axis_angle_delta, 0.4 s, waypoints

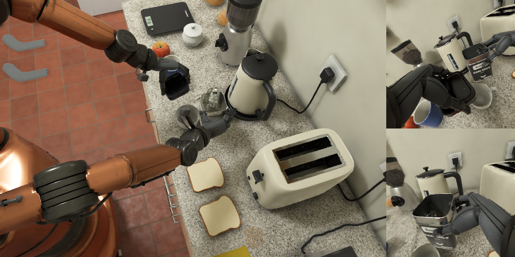R 723 23 153, 23 82 -52, 96 -27 -1, 66, tips 13 0 106, 17 79 106, 3 79 106, -11 75 103. L 632 135 187, 16 -34 -93, -97 -21 -9, 75, tips 13 8 104, 18 -80 105, 3 -80 105, -10 -81 102. Camera 505 -387 921, 16 43 -89, 95 -30 3

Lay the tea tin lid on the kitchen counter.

right position: 1.2 -0.1 -6.1; rotation: -0.13 -0.99 -0.05 0.5; gripper: 5.2; thumb: 0.4 6.3 -2.0; index: 0.0 -3.1 -0.2; middle: 0.0 -2.6 -0.4; ring: 0.1 -0.5 0.0
left position: -1.5 3.8 -8.9; rotation: 0.11 0.52 0.85 6.2; gripper: 6.0; thumb: 0.5 -7.1 -1.6; index: -0.2 3.9 -0.7; middle: 0.0 2.1 -0.3; ring: 0.0 0.8 0.0
